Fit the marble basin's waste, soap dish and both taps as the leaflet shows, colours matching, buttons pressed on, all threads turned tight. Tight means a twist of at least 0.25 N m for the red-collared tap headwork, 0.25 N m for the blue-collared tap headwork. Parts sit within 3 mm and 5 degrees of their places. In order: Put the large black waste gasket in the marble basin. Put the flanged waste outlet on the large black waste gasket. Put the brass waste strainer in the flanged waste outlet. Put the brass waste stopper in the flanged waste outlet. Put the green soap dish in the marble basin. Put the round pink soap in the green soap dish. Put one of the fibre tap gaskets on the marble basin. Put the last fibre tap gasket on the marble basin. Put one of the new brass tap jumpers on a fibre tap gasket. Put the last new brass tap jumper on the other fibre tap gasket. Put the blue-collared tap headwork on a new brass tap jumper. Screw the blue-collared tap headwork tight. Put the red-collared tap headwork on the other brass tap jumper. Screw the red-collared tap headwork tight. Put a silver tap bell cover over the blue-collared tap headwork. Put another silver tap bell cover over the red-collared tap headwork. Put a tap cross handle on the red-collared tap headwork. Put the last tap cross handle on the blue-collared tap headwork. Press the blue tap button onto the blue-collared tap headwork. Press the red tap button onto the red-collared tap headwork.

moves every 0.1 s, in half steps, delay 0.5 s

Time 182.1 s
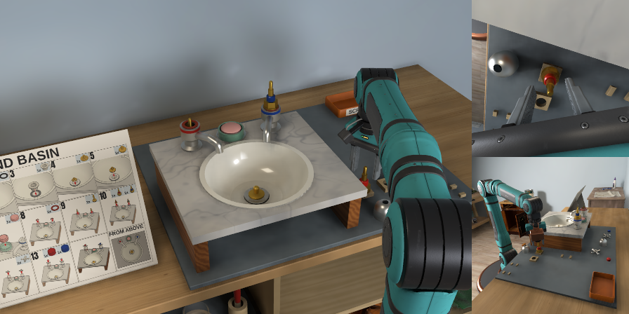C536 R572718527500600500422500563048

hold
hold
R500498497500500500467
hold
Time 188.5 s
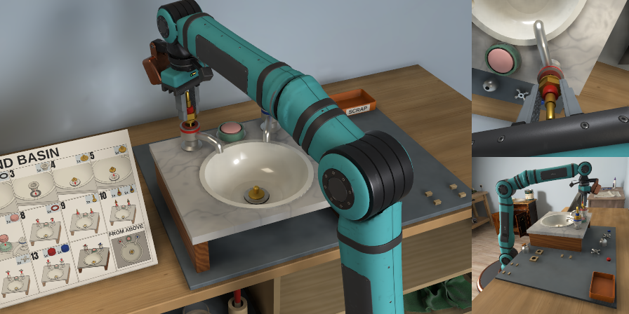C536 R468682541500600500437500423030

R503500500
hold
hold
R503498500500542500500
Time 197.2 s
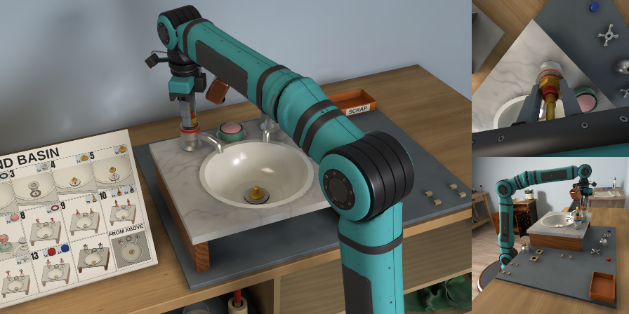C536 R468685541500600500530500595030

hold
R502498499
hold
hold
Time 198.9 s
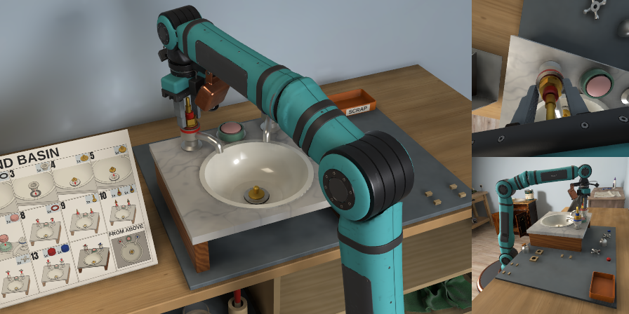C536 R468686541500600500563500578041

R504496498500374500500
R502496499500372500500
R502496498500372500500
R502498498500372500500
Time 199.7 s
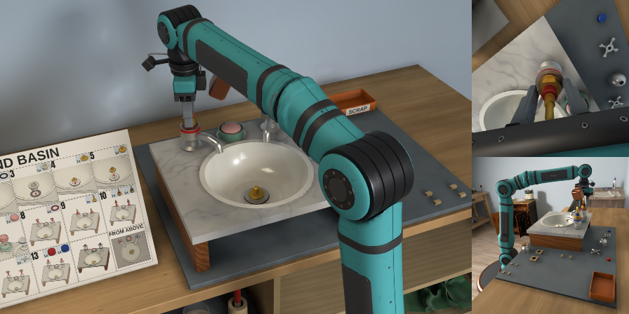C536 R468685541500600500491500600041

R503496498500370500500
R504498499500372500500
R502498498500372500500
R502498498500372500500
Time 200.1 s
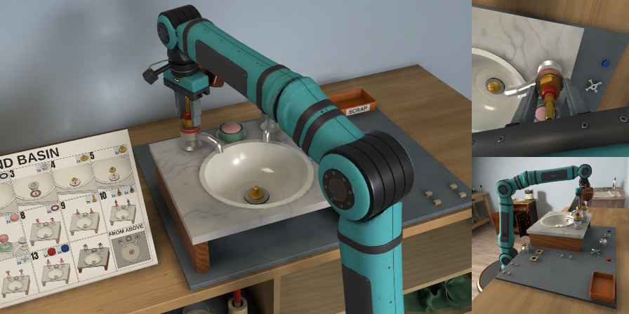C536 R468685541500600500425500566041

R502496499500372500500
R503496499500372500500
R503498500500372500500
R501498499499372501500
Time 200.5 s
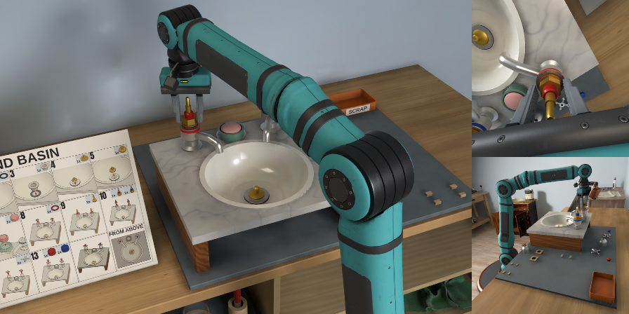C536 R468685541500600500400500495041

R503498498498372501500
R504496499500372500500
R504496497500380500500
R502496498500418500500
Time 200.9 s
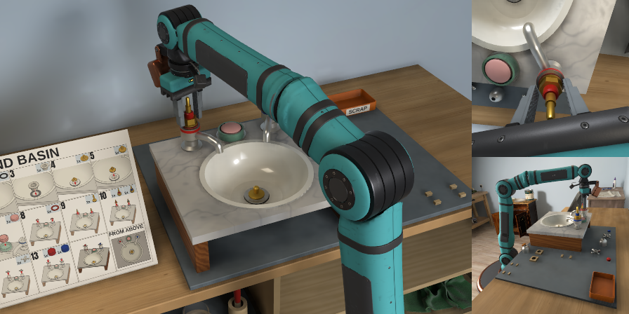C536 R468685541500600500431500428041

R502498498500458500500
hold
hold
hold
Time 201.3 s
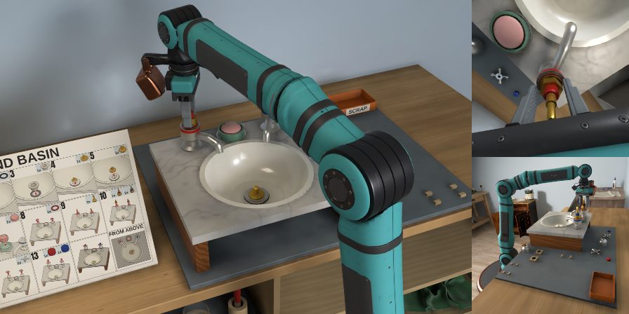C536 R468685541500600500500500400041

R501496498500500500474
hold
hold
hold
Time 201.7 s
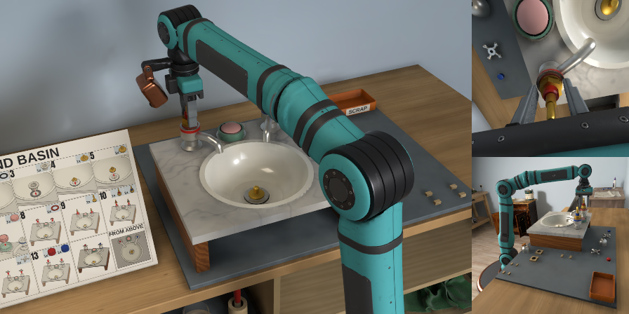C536 R468685541500600500536500407041

R503498499500510500500
R503498499500548500500
R503498499500588500500
R502498501500616500500
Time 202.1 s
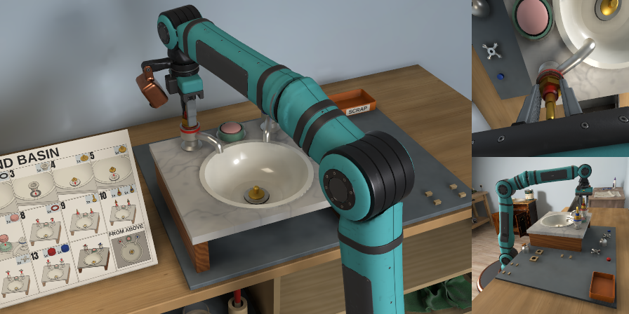C536 R468685541500600500536500407030

R502498500500626500500
R502496500500628500500
R500496500500630502500
R500496500501628502500
R501496502501628502500
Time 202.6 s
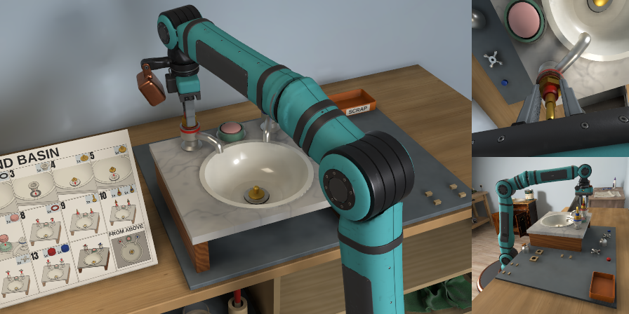C536 R468685541500600500514500401030

R501496501501628501500
R502496501502628501500
R502496501502630501500
R502496500502628500500
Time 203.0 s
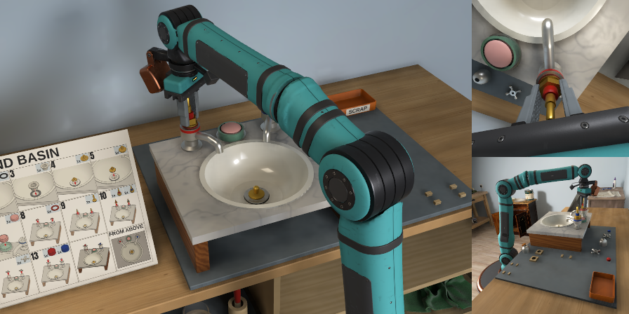C536 R468685541500600500443500418030

R502496502502628500500
R502496502502628500500
R503496501502630499500
R503496501502630499500
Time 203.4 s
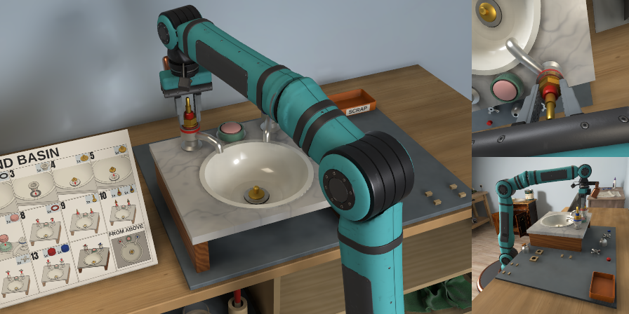C536 R468685541500600500402500480030

R504496502501628499500
R504496501500628500500
R504496500500628500500
R504496501500628500500
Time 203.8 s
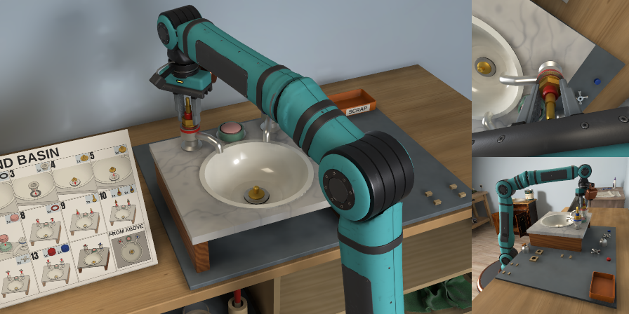C536 R468685541500600500415500553030

R504496500500628500500
R504496499500620500500
R504496499500584500500
hold
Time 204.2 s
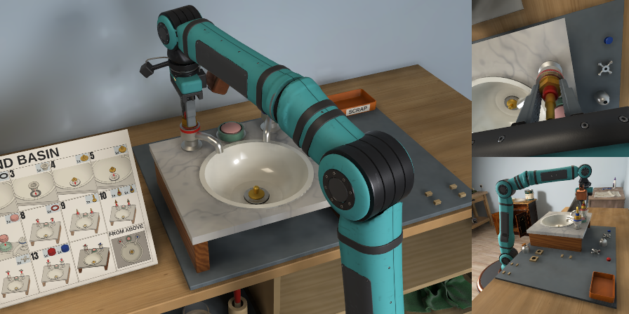C536 R468685541500600500475500597030

hold
hold
R504494499500500500511
hold
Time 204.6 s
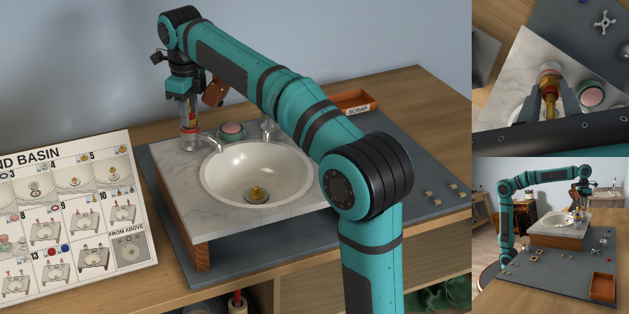C536 R468686541500600500548500588030

hold
R502498499500472500500
R502498499500432500500
R502498499500394500500
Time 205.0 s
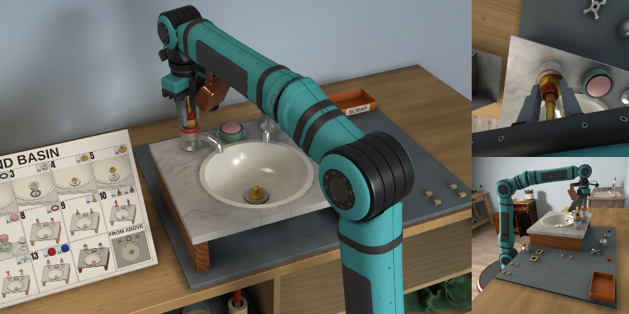C536 R468686541500600500563500577030

R502498499500376500500
R502498499502372499500
R502498498502372500500
R502496498502372500500
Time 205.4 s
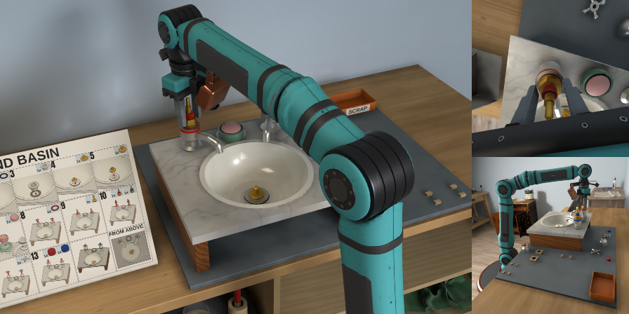C536 R468685541500600500562500579041

R503496496500372500500
R503496499500372500500
R504498498500372500500
R504498498500372500500
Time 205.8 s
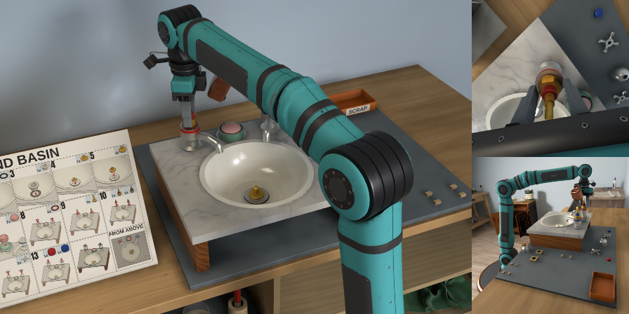C536 R468685541500600500500500600041

R503498498500372500500
R502498499500372500500
R502498500500372500500
R502498498500372500500
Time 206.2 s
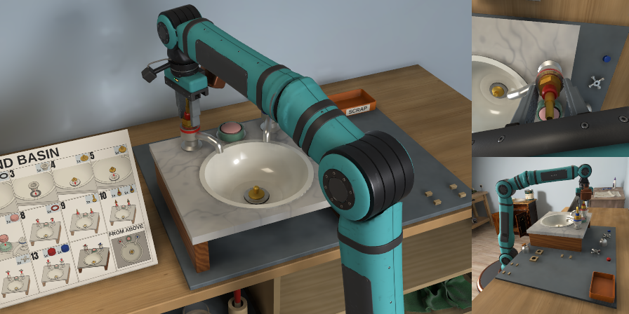C536 R468685541500600500431500572041

R502496498500372502500
R503496497499370502500
R503496499499370502500
R504498498500372500500
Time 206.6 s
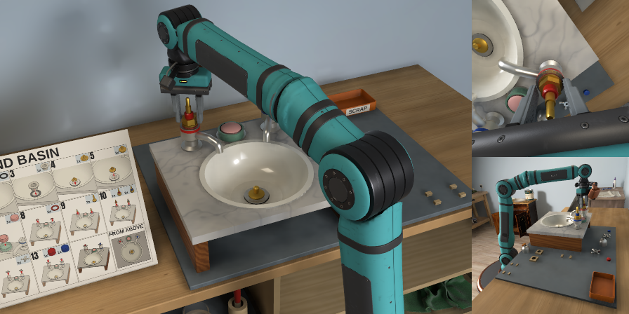C536 R468685541500600500400500495041

R502498499500372500500
R502498499500372500500
R501496498500372500500
R502496498500398500500
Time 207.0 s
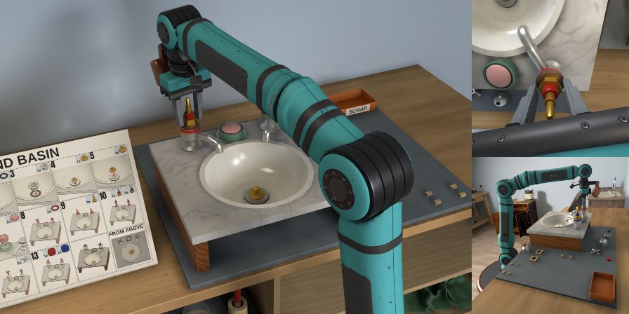C536 R468685541500600500424500435041

R502496498500440500500
R502498499500476500500
hold
hold
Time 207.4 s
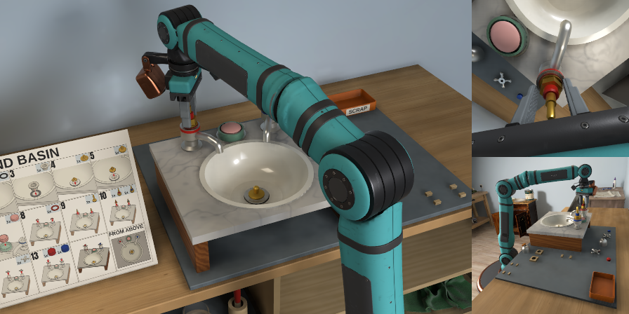C536 R468685541500600500491500400041

R503496499500502500474
hold
hold
hold
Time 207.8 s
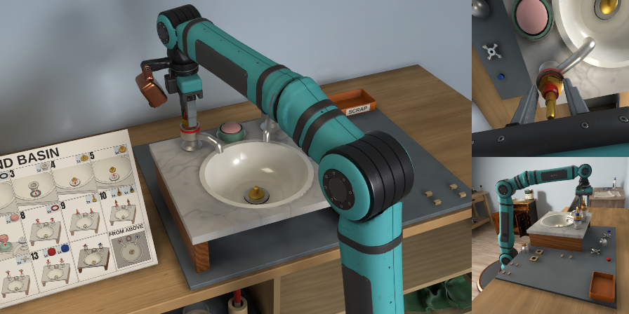C536 R468685541500600500536500407041

hold
R503496499499526502500
R503496499499566502500
R503496499500604500500
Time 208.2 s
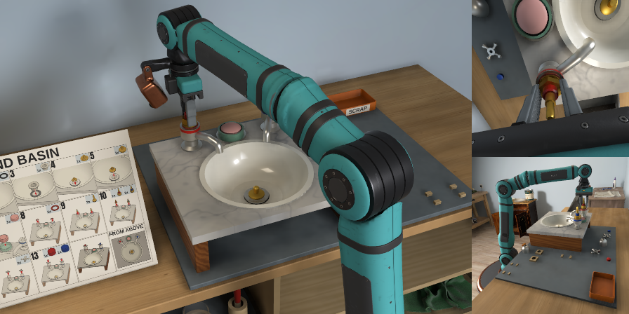C536 R468685541500600500535500406030

R502496500500624500500
R502496500500628500500
R502496500500630502500
R502496499501630502500
R503496501501630502500
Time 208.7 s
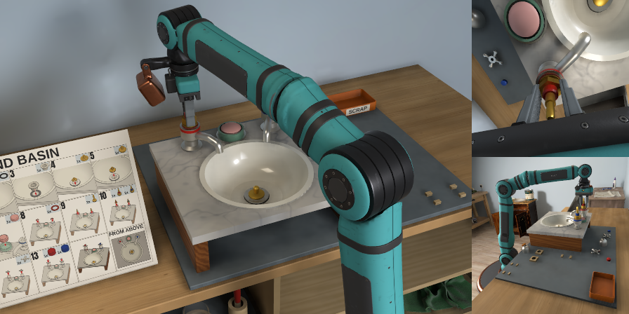C536 R468685541500600500515500401030

R503496500501628502500
R503496500502628501500
R503496499502628501500
R502496501502628501500
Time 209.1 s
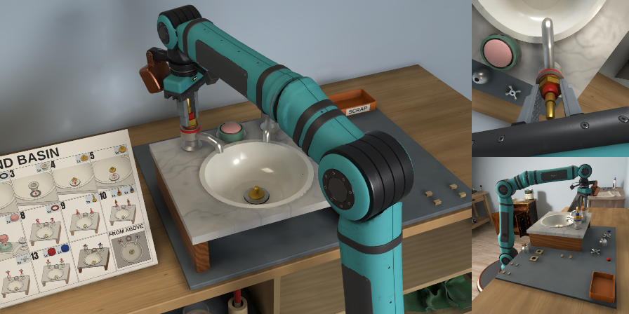C536 R468685541500600499443500418030

R502496500502628500500
R502496500502628500500
R502496499502630499500
R503496501502630499500
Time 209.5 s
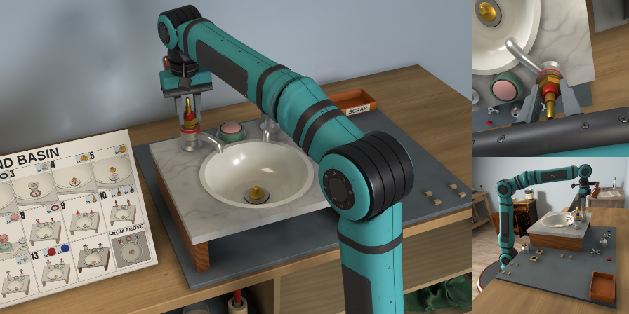C536 R468685541500600500401500489030

R503496500502628499500
R503496500501628499500
R503496499500628500500
R502496501500628500500
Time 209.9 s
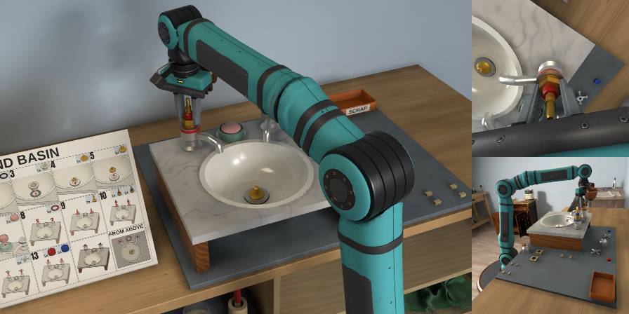C536 R468685541500600500415500553030

R502494500500628500500
R502494500500628500500
R502494500500602500500
R502494499500562500500
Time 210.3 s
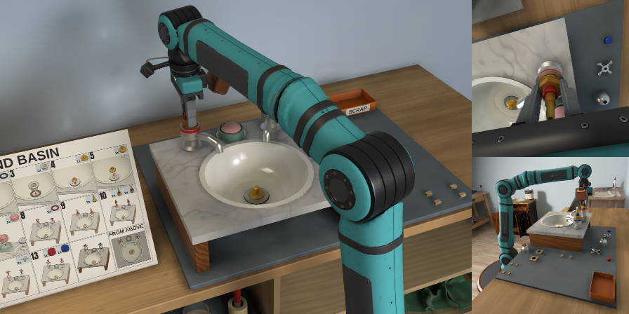C536 R468686541500600500484500599030

hold
R503494500
hold
R502498499500500500500
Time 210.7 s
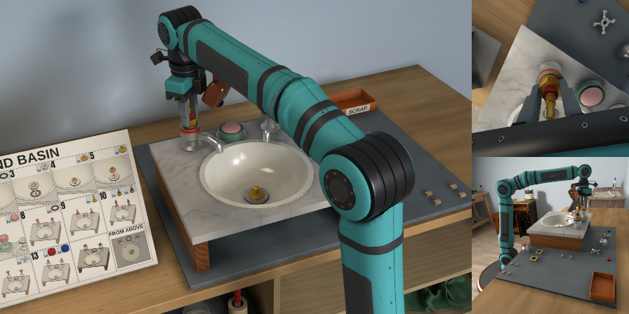C536 R468686541500600500548500587030

hold
hold
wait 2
R502498499500500500511
hold
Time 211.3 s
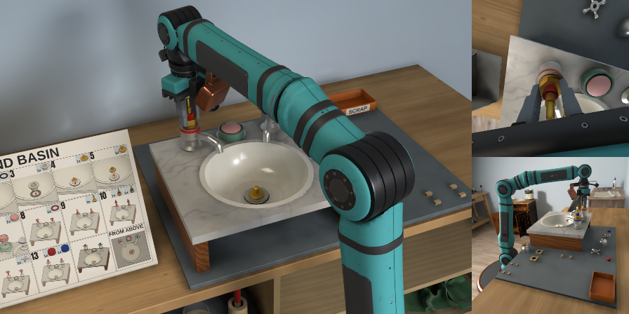C536 R468686541500600500564500577030

R503496497
hold
R503496497500480500500
R503496500500440500500
R503496500500400500500
R503496501500378500500
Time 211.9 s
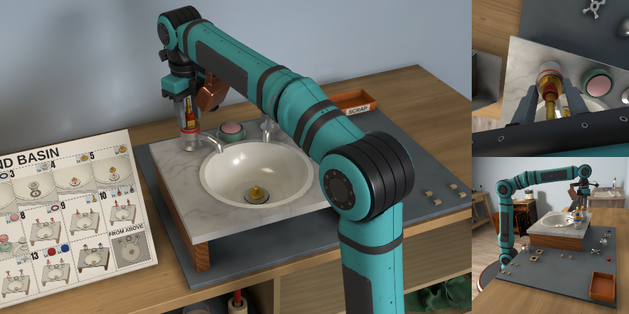C536 R468686541500600500564500577041

R502496499500372500500
R501496498500372500500
R502496498500372500500
R502498498500372500500
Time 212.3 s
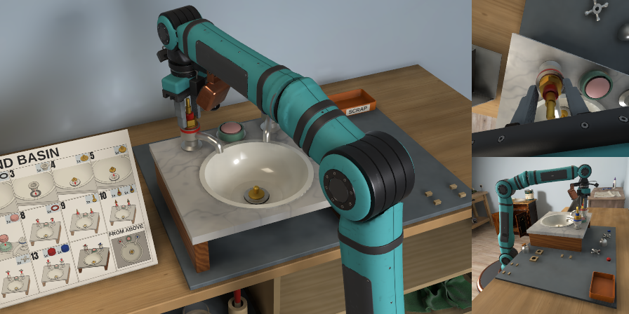C536 R468685541500600500555500584041

R503498499500372500500
R503498499500372500500
R503496497501372501500
R503496498501372502500
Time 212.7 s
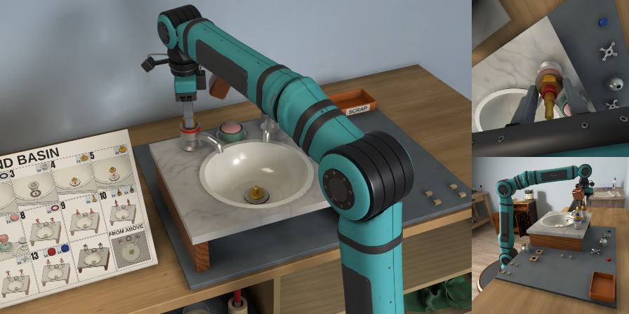C536 R468685541500600500475500597041

R504498498501372502500
R504498499500372500500
R502498500500372500500
R502496498500370500500
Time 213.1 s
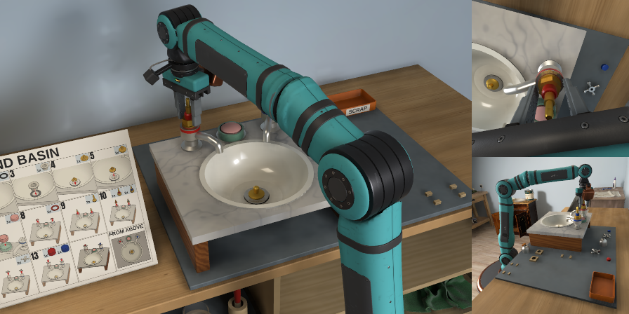C536 R468685541500600500415500553041

R502496499500370500500
R504498497500372500500
R503498497500372500500
R502498499500372500500
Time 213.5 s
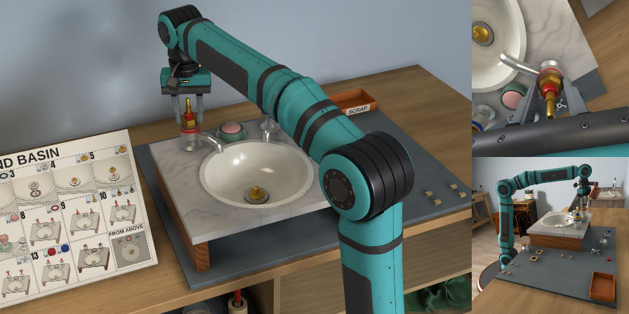C536 R468685541500600500402500480041

R502496499500372500500
R502496499500372500500
R504498497498390500500
R502498498498430500500
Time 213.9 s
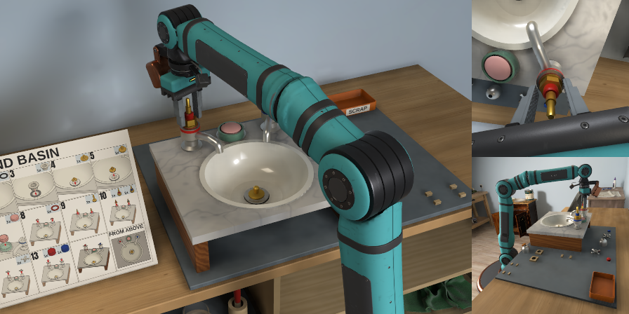C536 R468685541500600500435500424041

hold
hold
hold
hold
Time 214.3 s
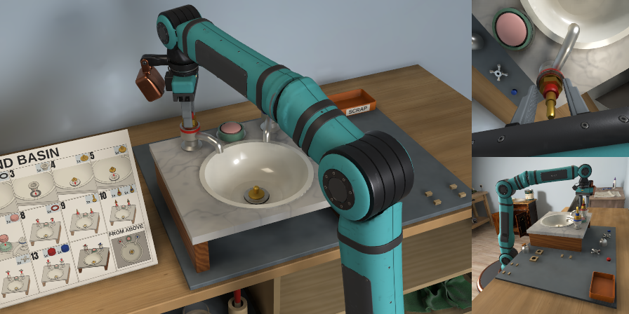C536 R468685541500600500506500400041

R503496499501500503474
hold
hold
R503496499500500500500
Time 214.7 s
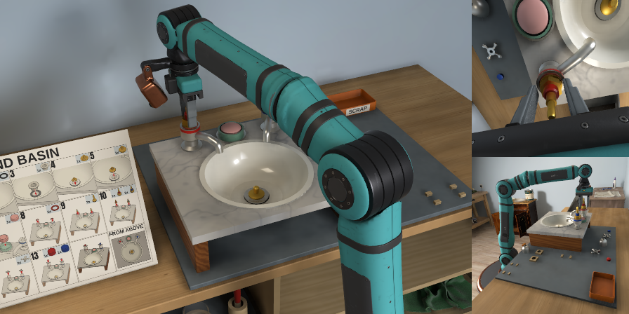C536 R468685541501600500536499407041

R503496499500520500500
R503496499500562500500
R503496499500604500500
R502496500500628500500
R502496500500634500500
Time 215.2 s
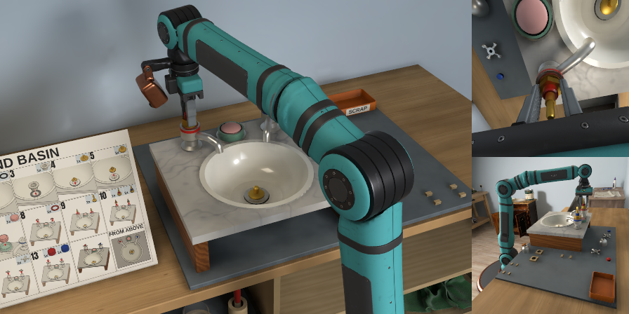C536 R468685541500600500536500407030

R502496500500634500500
R502496499500634500500
R503496501500634500500
R503496500500634500500
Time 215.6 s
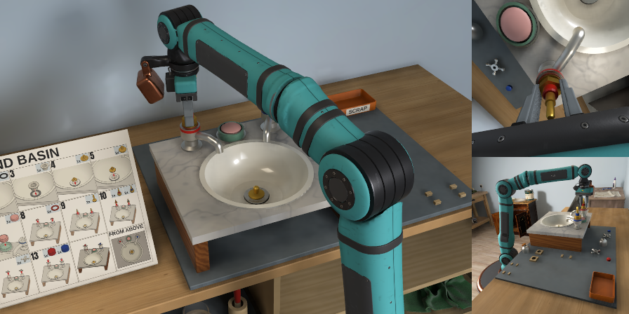C536 R468685541500600500498500400030

R503496500500634500500
R503496499500636500500
R502496501500636500500
R502496500500636500500
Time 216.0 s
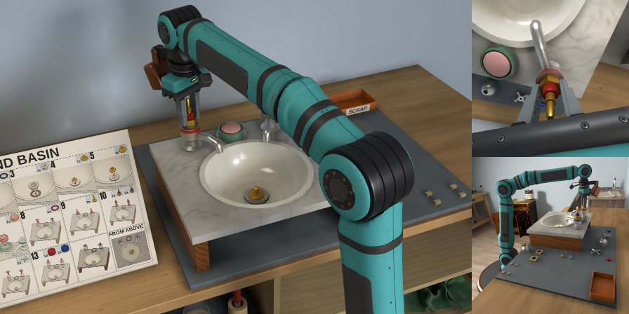C536 R468685541500600500427500431030

R502496500500634500500
R502496499500622500500
R503496501500596500500
R503496500500570500500
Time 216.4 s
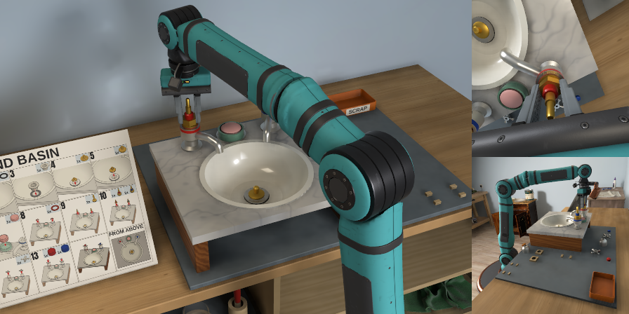C536 R468685541500600500400500504030

R503496500500550500500
R503496500500538500500
R503496499500530500500
R503496499500526500500
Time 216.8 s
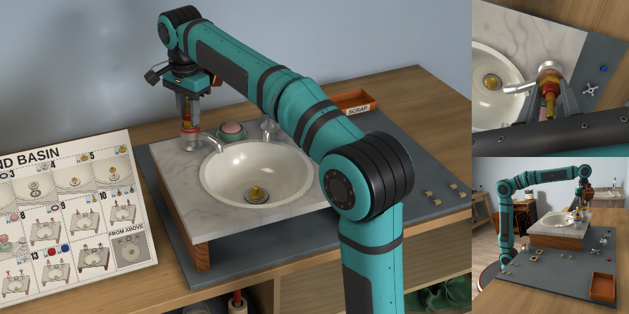C536 R468685541500600500435500576030

R503496499500524500500
R503496499500520500500
R502496501500514500500
hold
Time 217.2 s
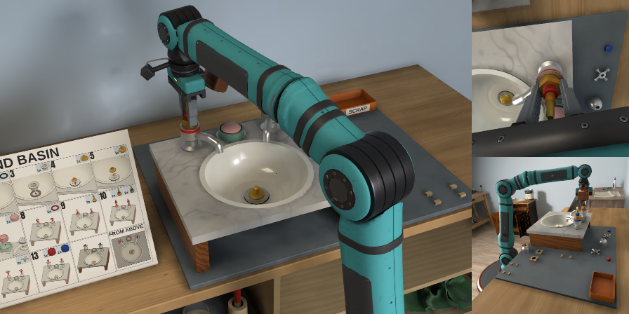C536 R468685541500600500456500590030

hold
hold
R503498499500500500500
hold
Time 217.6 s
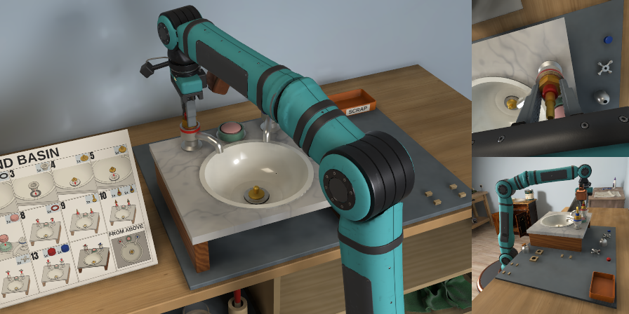C536 R468685541500600500467500594030

hold
hold
R503498499500500500514
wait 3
R503490499
R503468499502502501500
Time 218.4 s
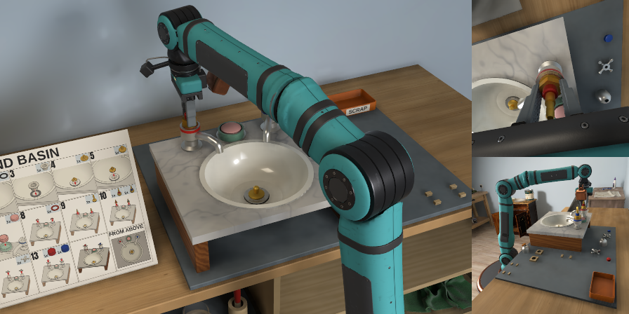C536 R468685541500600500469500595030

R509446505503502497500
R527434521503500491500
R548442547506496483521
R566472576508496475500
